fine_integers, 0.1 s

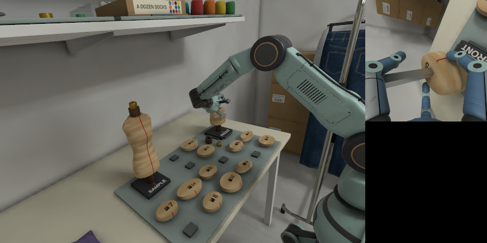R 594 -123 178, 24 -83 -50, 14 54 -83, 88, tips 0 -52 147, 45 25 146, -45 26 146. Base. Camera -63 650 569, 72 -55 -41, -64 -76 -10
59404,-12280,17750,60,25060,-13890,8840,0,-5230,14668,4548,2537,14636,-4545,2572,14636,0,0,0

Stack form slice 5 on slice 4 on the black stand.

59414,-12268,17799,52,25068,-13876,9369,0,-5404,14665,4796,2743,14620,-4749,2808,14623,-9,16,0
